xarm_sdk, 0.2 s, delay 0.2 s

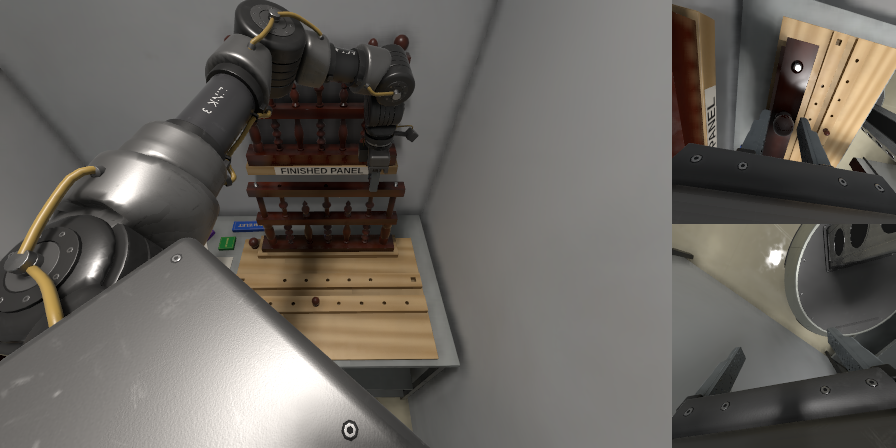R 9 -299 622, 1 2 -100, 1 100 2, 110. L 618 331 1111, 0 0 -100, -77 -64 0, 37. Base. Head 39 50. Camera 110 49 1609, 50 41 -77, 63 -78 0
right.set_servo_cartesian([9.4, -298.7, 622.0, 178.9, 0.4, 179.4])
right.set_gripper_position(850)
left.set_servo_cartesian([618.4, 331.2, 1110.5, -179.8, 0.2, -50.5])
left.set_gripper_position(286)
base.move(0.0, 0.0, 0.0)
head.move(39.1, 49.9)

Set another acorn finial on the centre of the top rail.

right.set_servo_cartesian([9.5, -298.5, 621.9, 178.9, 0.4, 179.4])
left.set_servo_cartesian([599.5, 330.0, 1175.3, -179.8, 0.1, -50.5])
head.move(39.0, 49.9)
